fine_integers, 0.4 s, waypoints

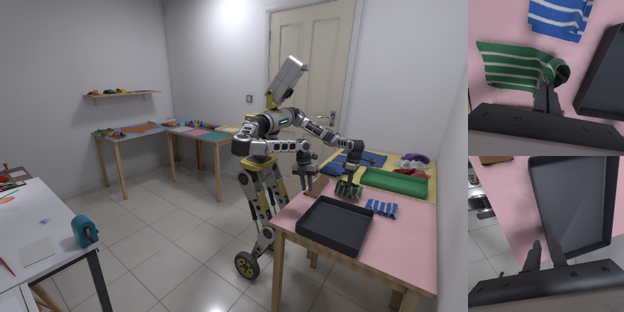R 393 -256 911, 21 0 -98, 98 2 21, 20. L 509 39 861, 0 -4 -100, 1 -100 4, 2. Base. Camera 762 -1213 1429, -61 71 -34, 76 65 -2
39262,-25642,91107,20886,21269,2250,2041,50876,3933,86077,30973,222,41,202,0,0,0

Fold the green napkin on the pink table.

39262,-25640,91109,20880,21253,2254,2041,50726,6330,87548,30273,229,77,0,-8,1,0
